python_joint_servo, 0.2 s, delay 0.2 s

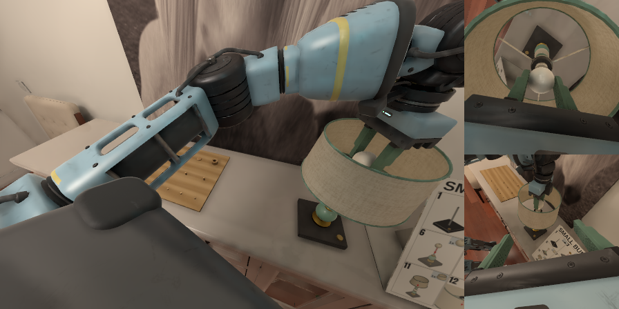R joints 98 59 -18 107 -63 94 -27, 406 -276 467, 36 75 -56, 93 -22 31, 110. L joints 125 0 -81 65 -80 104 -163, 507 -39 282, 0 0 -100, 77 64 0, 43. Torso joints 460. Base. Head 35 41. Camera 148 49 506, 62 44 -65, 58 -82 0
right.servo_j([1.717, 1.034, -0.320, 1.867, -1.104, 1.649, -0.465])
right.gripper.move(0.110)
left.servo_j([2.182, 0.003, -1.422, 1.132, -1.388, 1.811, -2.849])
left.gripper.move(0.043)
torso.move(0.460)
base.move(0.000, 0.000, 0.000)
head.move(0.618, 0.711)

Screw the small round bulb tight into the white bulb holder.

right.servo_j([1.718, 1.034, -0.319, 1.868, -1.104, 1.649, -0.464])
left.servo_j([2.188, 0.001, -1.431, 1.130, -1.382, 1.807, -2.661])
left.gripper.move(0.053)
